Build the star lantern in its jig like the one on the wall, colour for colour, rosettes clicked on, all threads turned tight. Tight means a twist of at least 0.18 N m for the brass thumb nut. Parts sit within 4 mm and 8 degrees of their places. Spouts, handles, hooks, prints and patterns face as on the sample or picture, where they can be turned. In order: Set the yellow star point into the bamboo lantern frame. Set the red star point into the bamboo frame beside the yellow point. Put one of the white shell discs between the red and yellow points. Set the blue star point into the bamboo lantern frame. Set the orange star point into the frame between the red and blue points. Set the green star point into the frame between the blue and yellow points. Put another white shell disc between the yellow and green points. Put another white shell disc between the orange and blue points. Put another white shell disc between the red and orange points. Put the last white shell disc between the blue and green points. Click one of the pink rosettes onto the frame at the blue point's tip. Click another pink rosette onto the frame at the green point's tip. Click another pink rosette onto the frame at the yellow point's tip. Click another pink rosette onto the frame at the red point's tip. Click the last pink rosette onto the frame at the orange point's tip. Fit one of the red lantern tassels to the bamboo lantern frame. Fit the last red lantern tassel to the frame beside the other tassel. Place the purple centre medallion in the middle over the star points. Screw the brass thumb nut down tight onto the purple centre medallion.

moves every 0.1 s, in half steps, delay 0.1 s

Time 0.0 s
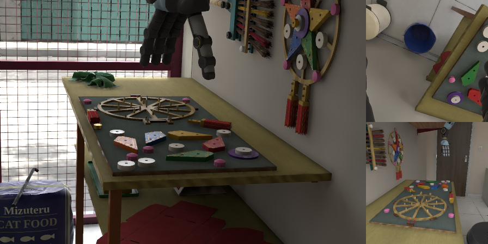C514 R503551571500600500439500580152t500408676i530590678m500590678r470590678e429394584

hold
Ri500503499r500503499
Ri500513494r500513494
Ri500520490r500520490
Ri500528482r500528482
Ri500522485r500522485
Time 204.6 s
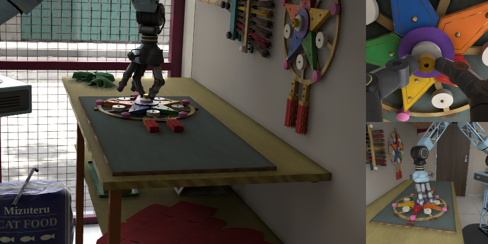C514 R476612785500600500438499578019t500477676i530607671m500519678r470598676e441471702

R502502501500606500500
R500500500500608500500
R502502501500608500500e466490531
R500502500500608500500
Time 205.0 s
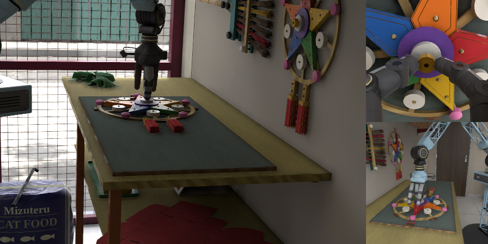C514 R476612785500600501508499600019t500477676i530607671m500519678r470598676e434468708

R500502500500608500500
R500502500500608500500
R500502500500608500500
R500502500500606500500
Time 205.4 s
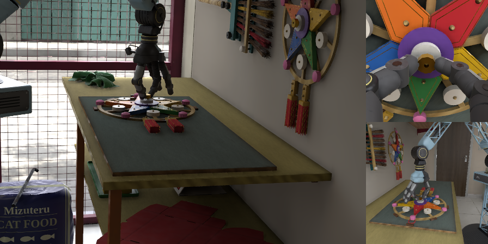C514 R476613785500600501574499567019t500477676i530607671m500519678r470598676e426466715

R500502500500606500500
R500502500500606500500
R500502500499608502500
R500502500499608502500
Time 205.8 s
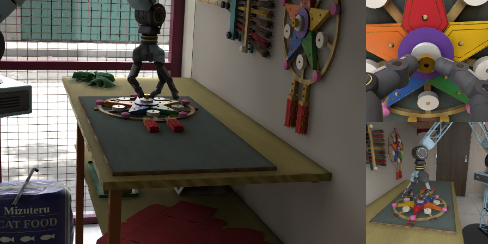C514 R476613785500600501600500498019t500477676i530607671m500519678r470598676e419466721

R500502500500606500500e470502532
R498502499498606499500
R500502500500608500500
R500502500500608500500
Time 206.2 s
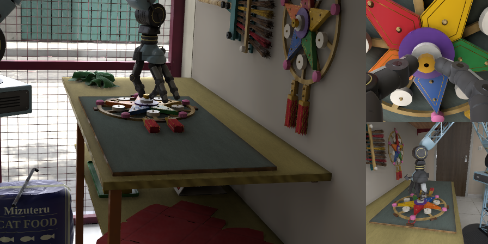C514 R476613785500600501572500430019t500477676i530607671m500519678r470598676e412466728

R498502499500606500500
R500502500498606499500
R500502500498604499500
R500502500500590500500
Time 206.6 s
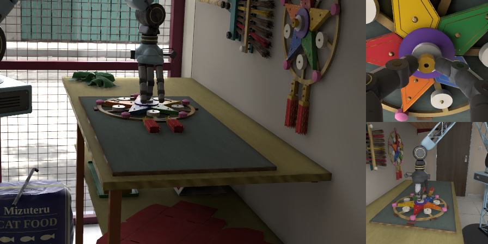C514 R476613785500600500505500400019t500477676i530607671m500519678r470598676e404468735

R500502500500568500500t500507498m500488496r500500499
R500502500500540500500t500503499m500495499r500500499
Rt500499500m500501500r500501500
R500502500r500501500
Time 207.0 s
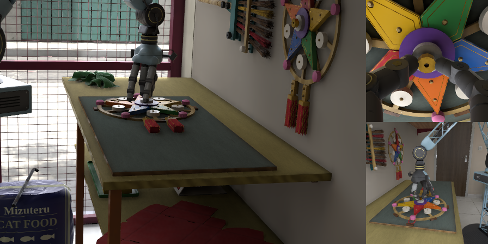C514 R476613785500600500471500404021t500476676i530607671m500520678r470598675e401469738

Rt500499500
Rt500499500m500501500
Rt500497500m500502500
Rt500495500m500504500
Rt500496500
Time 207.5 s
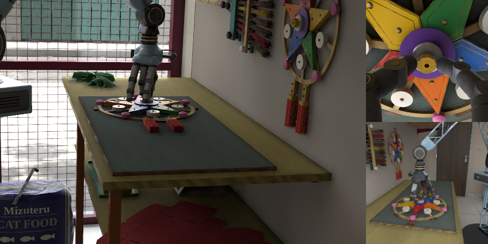C514 R476613785500600500472500404027t500473676i530607671m500523678r470598675e401469738

Rt500499500i500507495m500503500r500511494
R500500500500498500500i500510493r500516490
R500498500500478500500i500510493r500519487
R500496500500454500500i500509493r500516488e519490478
